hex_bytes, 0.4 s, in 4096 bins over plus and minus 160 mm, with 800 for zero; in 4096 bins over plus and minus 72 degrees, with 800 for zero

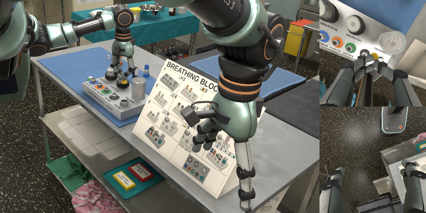R 125 374 435, 0 100 0, -34 -1 94, 126, tips 0 -75 146, 12 74 147, -12 74 147. L -111 582 1210, 0 100 0, 88 0 -48, 0, tips 0 8 145, 12 -6 147, -12 -3 145. Base. Camera 736, 3 51 86, 100 -6 0

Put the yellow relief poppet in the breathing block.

80080C7FC8008008000008008008008008008008008008008087FA805800800800FFF8008008008008008008008008007E66417FF
